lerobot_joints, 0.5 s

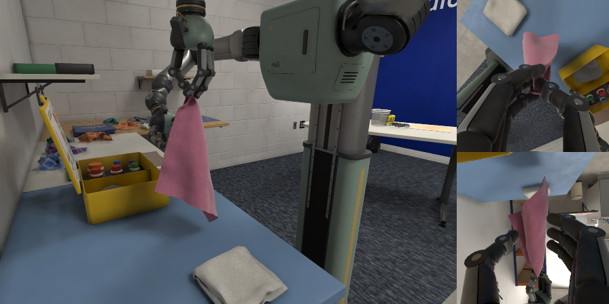R joints 93 77 -123 116 -18 34 -41, 432 -181 215, 7 88 -47, -100 7 -1, 40, tips 0 -29 145, 23 28 147, 0 28 147, -23 28 147. L joints 136 15 -114 112 -64 37 -40, 445 37 385, 0 1 -100, 71 -71 -1, 1, tips 0 12 144, 23 8 143, 0 -7 148, -23 4 143. Torso joints 774. Base. Camera 676 580 412, -49 -83 -28, -86 51 1
{"right_j1.pos": 92.7, "right_j2.pos": 76.9, "right_j3.pos": -123.2, "right_j4.pos": 115.9, "right_j5.pos": -18.4, "right_j6.pos": 34.2, "right_j7.pos": -41.4, "right_grip.pos": 32, "right_thumb_x.pos": 0.0, "right_thumb_y.pos": -29.3, "right_thumb_z.pos": 145.1, "right_index_x.pos": 23.0, "right_index_y.pos": 27.9, "right_index_z.pos": 146.6, "right_middle_x.pos": 0.0, "right_middle_y.pos": 28.2, "right_middle_z.pos": 147.0, "right_ring_x.pos": -23.0, "right_ring_y.pos": 27.8, "right_ring_z.pos": 146.9, "left_j1.pos": 135.5, "left_j2.pos": 15.4, "left_j3.pos": -114.2, "left_j4.pos": 111.8, "left_j5.pos": -63.6, "left_j6.pos": 36.6, "left_j7.pos": -39.5, "left_grip.pos": 1, "left_thumb_x.pos": 0.0, "left_thumb_y.pos": 11.8, "left_thumb_z.pos": 143.5, "left_index_x.pos": 23.0, "left_index_y.pos": 7.6, "left_index_z.pos": 142.8, "left_middle_x.pos": 0.0, "left_middle_y.pos": -6.8, "left_middle_z.pos": 148.3, "left_ring_x.pos": -23.0, "left_ring_y.pos": 4.3, "left_ring_z.pos": 142.9, "t1.pos": 773.9, "forward.pos": 0.0, "left.pos": 0.0, "turn_left.pos": 0.0}

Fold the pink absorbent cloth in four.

{"right_j1.pos": 92.7, "right_j2.pos": 76.9, "right_j3.pos": -123.2, "right_j4.pos": 115.9, "right_j5.pos": -18.4, "right_j6.pos": 34.2, "right_j7.pos": -41.4, "right_grip.pos": 32, "right_thumb_x.pos": 0.0, "right_thumb_y.pos": -29.5, "right_thumb_z.pos": 145.1, "right_index_x.pos": 23.0, "right_index_y.pos": 28.0, "right_index_z.pos": 146.5, "right_middle_x.pos": 0.0, "right_middle_y.pos": 28.3, "right_middle_z.pos": 147.0, "right_ring_x.pos": -23.0, "right_ring_y.pos": 27.9, "right_ring_z.pos": 146.9, "left_j1.pos": 136.8, "left_j2.pos": 16.0, "left_j3.pos": -115.0, "left_j4.pos": 113.5, "left_j5.pos": -62.2, "left_j6.pos": 37.2, "left_j7.pos": -52.9, "left_grip.pos": 0, "left_thumb_x.pos": 0.0, "left_thumb_y.pos": 0.0, "left_thumb_z.pos": 137.9, "left_index_x.pos": 23.0, "left_index_y.pos": 7.9, "left_index_z.pos": 142.6, "left_middle_x.pos": 0.0, "left_middle_y.pos": 7.5, "left_middle_z.pos": 142.1, "left_ring_x.pos": -23.0, "left_ring_y.pos": 4.9, "left_ring_z.pos": 143.4, "t1.pos": 773.9, "forward.pos": -0.1, "left.pos": -0.1, "turn_left.pos": 0.0}
